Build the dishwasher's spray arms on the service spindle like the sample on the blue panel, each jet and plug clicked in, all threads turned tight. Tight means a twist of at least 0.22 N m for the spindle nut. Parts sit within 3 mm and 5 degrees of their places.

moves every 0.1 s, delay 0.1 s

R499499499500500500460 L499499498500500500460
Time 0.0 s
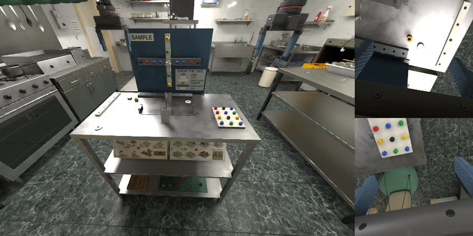C537 R595521381500600500600500499110e666488278 L426521414500600500400500501110e355485309

R497504500500500500460 L497503496499500500460
R495512503500500500460 L495509491498500500460
R491523508 L490518485497500500460
R488534512500501500460e493505520 L486526479496500500478
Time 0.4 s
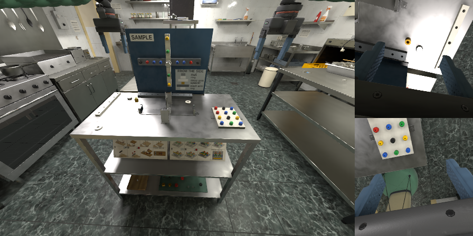C537 R594525383500600500600500499078e666489279 L425524411500600498400500501070e354486309

R485542514500501500462e491506523 L483533475494501500500
R484545515e490508525 L482536472493501500500
R484548516e489510528 L482537470493500500500e482519492
R484547516e489510528 L482536470493500500500e483518492
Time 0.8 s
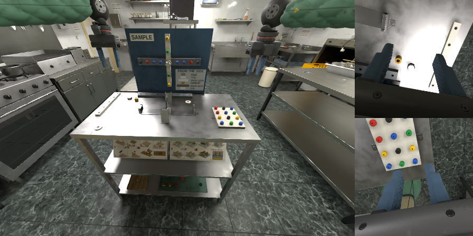C537 R588544389500600499600500498032e664491286 L418539401499599489400499502058e345493304

R484546515501501500500e488511529 L482535470493501500500e483519493
R485545515e486511530 L482535471493501500500e484520493
R485546516e485512530 L482536471493500500500e485520493
R485547516e485518532 L483537471493500500500e486521493
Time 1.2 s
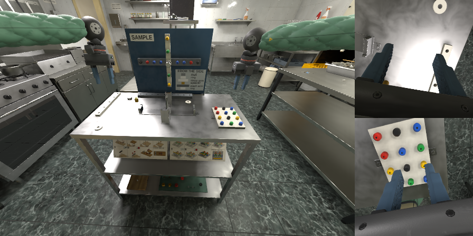C537 R581566397500600500600500497032e660496296 L410556388499598479400500503058e335501298

R486545515500501500500e490529532 L483537471493500500500e487520493
R488541514e491529530 L483536471493500500500e487520493
R490532510e489518524 L483534471493501500500e488520493
R493522507 L483536470493501500500e489519493
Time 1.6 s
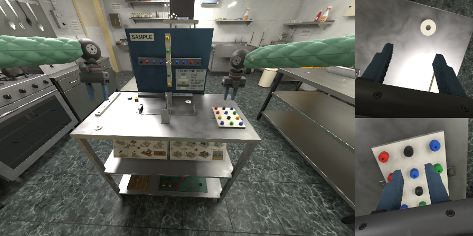C537 R575585403500600499600500496032e656505307 L402572376499595469400500503058e328510291

R496511503 L484534471493500500500
L486529475494500500500
L489523480495500500500
R501499500 L493515487
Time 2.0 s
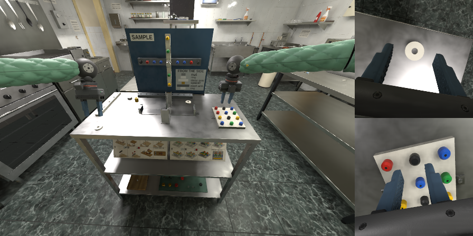C537 R574590405500600500600500496032e655507311 L395587365499592460400501504058e322519285

L496508492498500501500
hold
hold
hold
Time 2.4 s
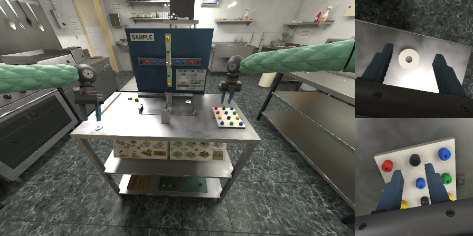C537 R574590405500600500600500496032e655507311 L393591362498590457400500504058e320522284

R501498498 L501498499
hold
hold
R502498498 L502497499
R502497498 L502497498
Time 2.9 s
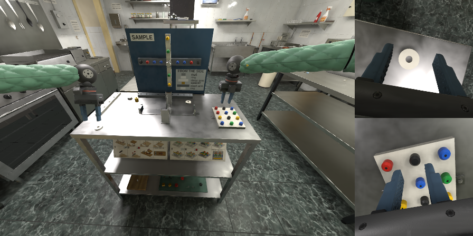C537 R574590405500600500600500496032e655507311 L393591362498591458400500504058e320522284

hold
hold
L501498499
hold
L501505501
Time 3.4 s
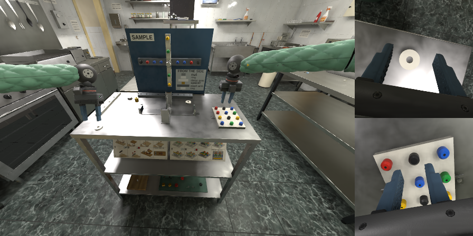C537 R574590405500600500600500496032e655507311 L394590362498591458400500504058e320522284

L501514503
L501522504e506502514
R501499499 L501526504e506503514
L501523502501501500500e504507512
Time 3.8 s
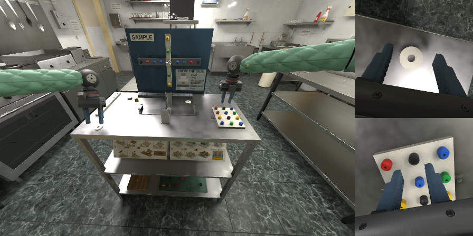C537 R574590405500600500600500496032e655507311 L394598364498590457400500504058e321523286

L500516499e502511509
L500507498
hold
hold
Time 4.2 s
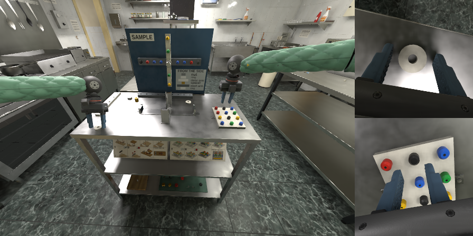C537 R574589405500600500600500496032e655507310 L394604364498591458400500505058e321526287

hold
L501498500500500500460
L501498500500500500460
L501498499500500500460
L501498498500500500460
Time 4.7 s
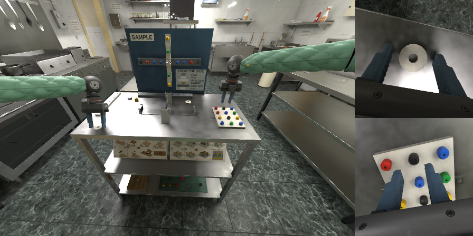C537 R574590405500600500600500496032e655507310 L394604364498591458400500505055e321526288

L501498498500500500490
L501498499500500500490
L501498499500500500490
L503494500
L507487502
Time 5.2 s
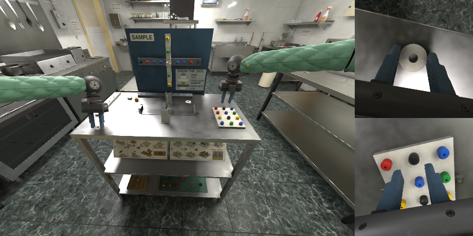C537 R574590405500600500600500496032e655507310 L394604364498591458400500505038e321526288

L516482506
L528479509
L538478513e524482533
L543477516e529480537
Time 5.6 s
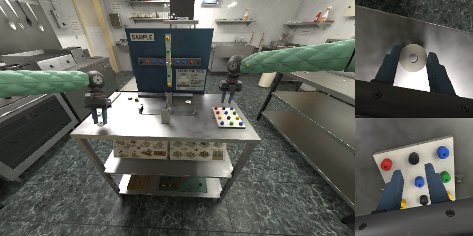C537 R574589405500600500600500496032e655507311 L401598367498591458400500505038e324523292

L546476518e532480538
L547476517e534483538
L548476517e535484537
L546478517e536486536
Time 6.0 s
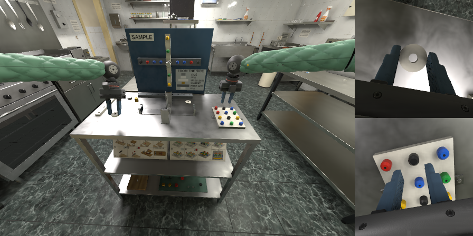C537 R574590405500600500600500496032e655507310 L420588374498591458400500505038e336513306

L547478517e538486535
L546479517e539488533
L547478517e541490533
L546479517e541491531
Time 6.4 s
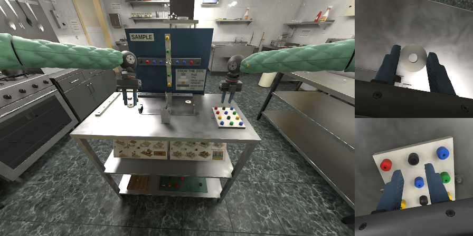C537 R574590405500600500600500496032e655507310 L440579382498591458400500505038e351506319

L547480517e544491531
L546481517e544494530
L546483518e546496529
L546486517e547498528
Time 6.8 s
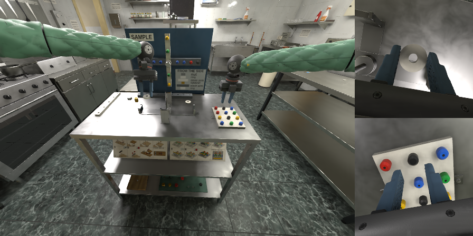C537 R574590405500600500600500496032e654507310 L461571390498591458400500505038e368501330

L543491516e545501525
L535497513e538505522
L524503509e528509517
L512507504e518510513
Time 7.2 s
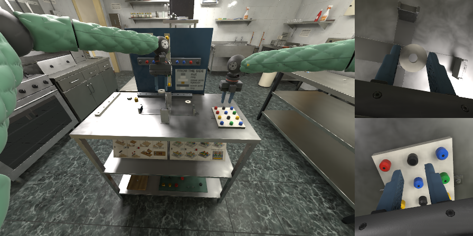C537 R574590404500600500600500496032e654507310 L479567397498590457400500505038e384499339

L504507501
hold
hold
L499498499500499500500
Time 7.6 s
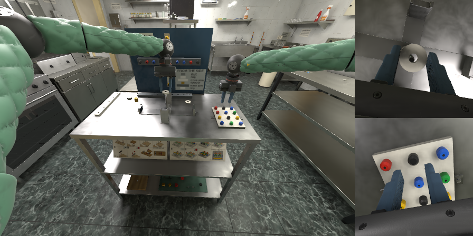C537 R574590404500600500600500496032e654507310 L483570399498591458400500505038e388500341

hold
L499499499
L499499500
L499498503
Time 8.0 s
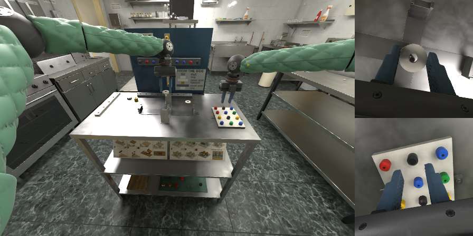C537 R574590404500600500600500496032e654507310 L483570399498591458400500504038e388500341

L499501503
L499505500
L499509499
L499510499
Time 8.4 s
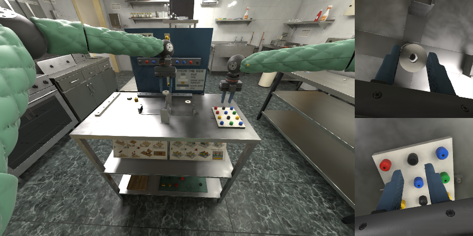C537 R574590404500600500600500496032e654507310 L483571400498590457400500504038e388501341

L499511499
L499512499e507509507
L499515498
L499518498
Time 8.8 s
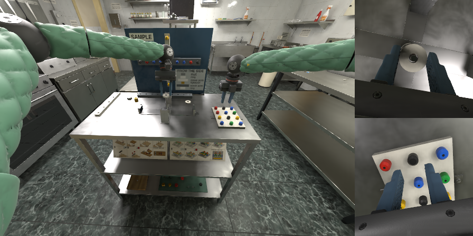C537 R574590404500600500600500496032e654507310 L483576400498590457400500504038e388504342

L499522499
L499524499e506517509
L499524499e508515509
L499522499
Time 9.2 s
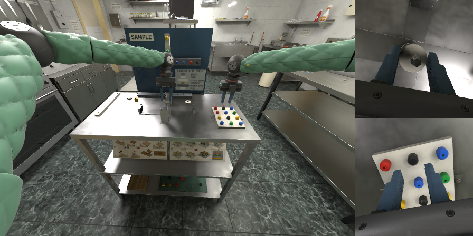C537 R574590404500600500600500496032e654507310 L483586400498590457400500504038e388508344

L499518499
L499513499
L499509499
L499505499
